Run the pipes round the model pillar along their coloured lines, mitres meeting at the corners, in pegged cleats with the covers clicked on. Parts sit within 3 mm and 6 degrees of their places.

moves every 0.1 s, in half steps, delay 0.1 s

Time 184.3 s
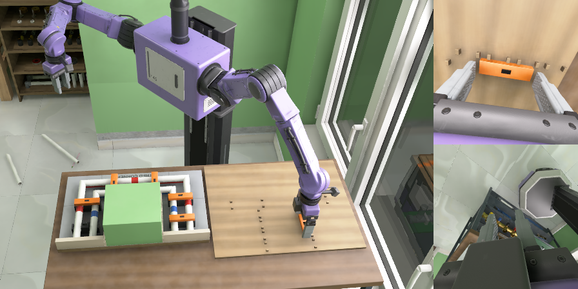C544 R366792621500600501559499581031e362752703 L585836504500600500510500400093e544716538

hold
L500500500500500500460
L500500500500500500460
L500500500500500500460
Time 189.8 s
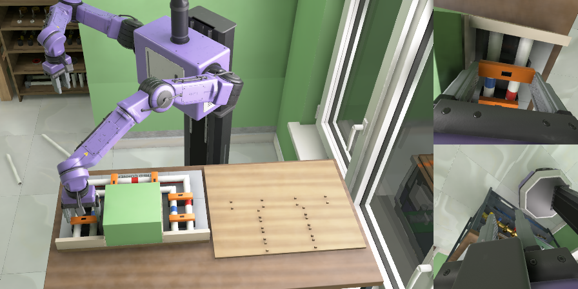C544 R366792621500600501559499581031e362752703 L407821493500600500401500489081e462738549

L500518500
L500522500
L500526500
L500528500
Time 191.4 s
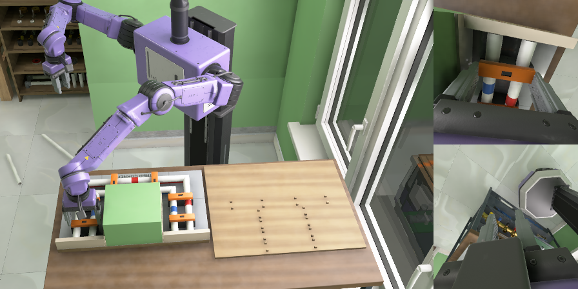C544 R366791621500600501559500581031e362752703 L407824493500600500401500489081e462739548

hold
L500502500
L500508500500502500510
L500508500500502500507
hold
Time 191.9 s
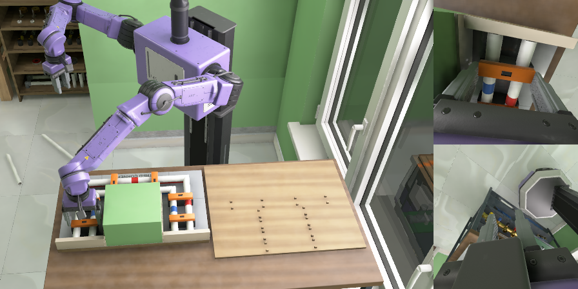C544 R366791621500600501559500581031e362752703 L407825493500600500401500489091e462739548

hold
L500496500
L503472501e499484511
L503440501
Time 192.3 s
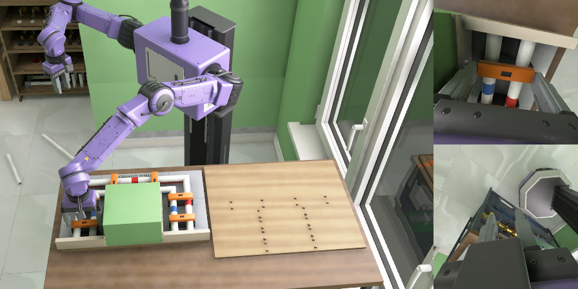C544 R366791621500600501559499581031e362752703 L407825493500600500400500490088e462740548

L503398503
L511366509
L534354529
L562362552e556366558
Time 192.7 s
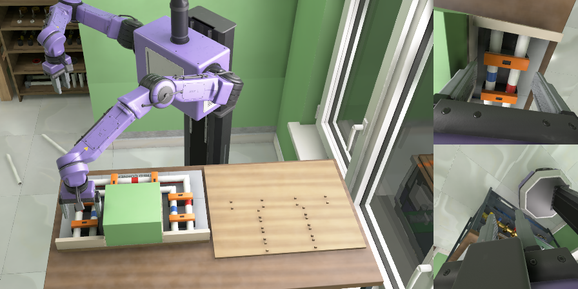C544 R366792621500600501559499581031e362752703 L407809493500600500400500490088e465728552

L591390578e574354575
L613418599e595356582
L622440609e599374590
L622454609e598396593
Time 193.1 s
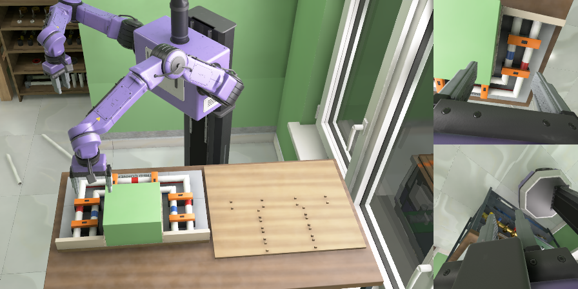C544 R366792621500600501559499581031e362752703 L421792505499600499401499490088e478705565

L604466591e581424584
L580476569
L549486543
hold
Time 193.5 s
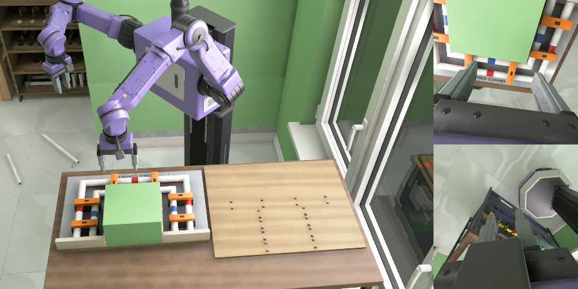C544 R366791622500600501559500581031e362752703 L437786519499600499401499490088e489695576

hold
hold
hold
hold
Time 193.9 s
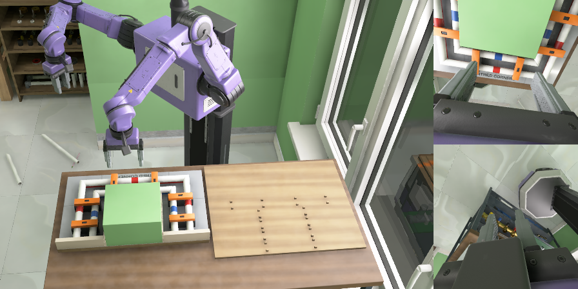C544 R366792621500600501559499581031e362752703 L439786521500600500400500490088e490695577

hold
hold
hold
hold
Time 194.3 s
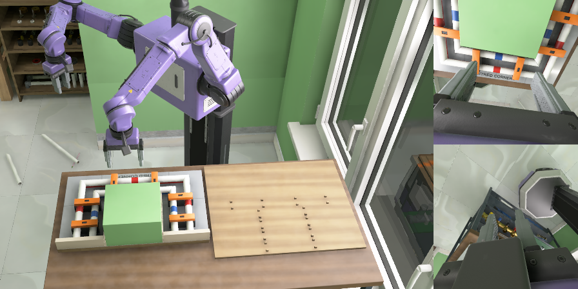C544 R366791621500600501559500581031e362752703 L439786521500600500401500490088e490695577

hold
hold
hold
hold
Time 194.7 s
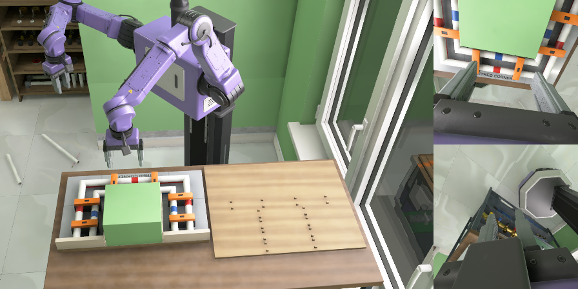C544 R366791621500600501559500581031e362752703 L439786521500600500401500490088e490695577

done
